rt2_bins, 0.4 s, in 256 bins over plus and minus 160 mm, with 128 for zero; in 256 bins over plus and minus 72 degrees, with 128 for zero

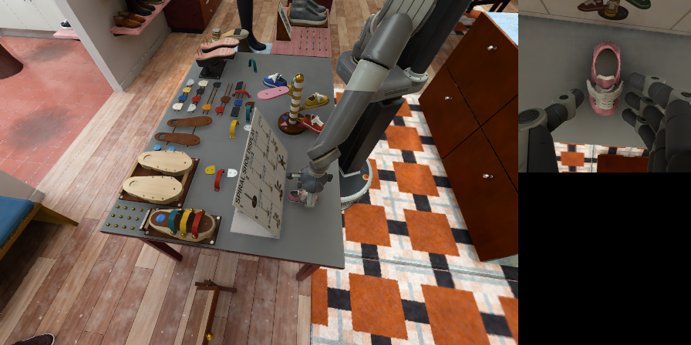R 489 417 45, 0 -1 -100, -35 -94 0, 59, tips 0 -42 176, 30 40 178, 0 40 178, -30 40 178. Base. Camera 786 772 858, -13 -53 -84, -96 27 -1

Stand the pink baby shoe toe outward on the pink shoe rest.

0 128 128 117 128 128 128 212 128 136 128 128 120 128 128 119 128 128 120 128 128 128 128
